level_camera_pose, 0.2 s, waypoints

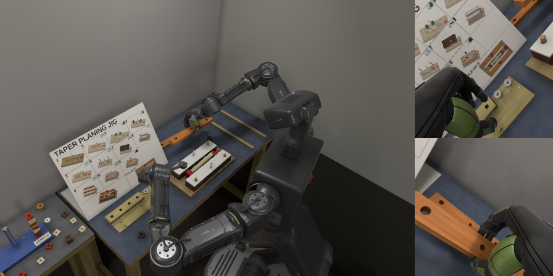R 0 1074 1200, 0 100 1, -73 -1 68, 30, tips 15 22 124, 24 67 125, 6 67 125, -10 42 56, -22 41 51. L -142 1065 833, 0 100 0, 52 1 -86, 17, tips 15 -25 124, 15 -68 125, 6 -44 75, -10 -40 66, -22 -39 60. Base. Camera 1204, 5 68 73, 100 -7 0
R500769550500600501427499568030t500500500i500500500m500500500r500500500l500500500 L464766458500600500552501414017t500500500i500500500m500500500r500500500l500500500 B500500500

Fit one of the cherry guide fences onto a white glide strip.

R503769538500600501426499567015t503531490i498485495m500486494r500502499 L464766458500600501552501414017i500499500
